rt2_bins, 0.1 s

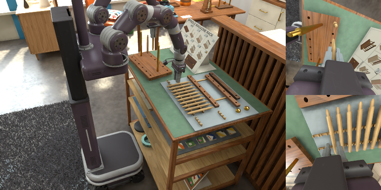R 481 -77 69, -1 0 -100, -1 -100 0, 22. L 475 322 206, 0 0 -100, 99 12 0, 14. Base. Camera -150 -1159 908, 27 74 -62, 94 -35 -1

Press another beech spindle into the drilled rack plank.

0 128 128 124 128 128 128 195 126 130 124 128 128 128 255 128 128 128
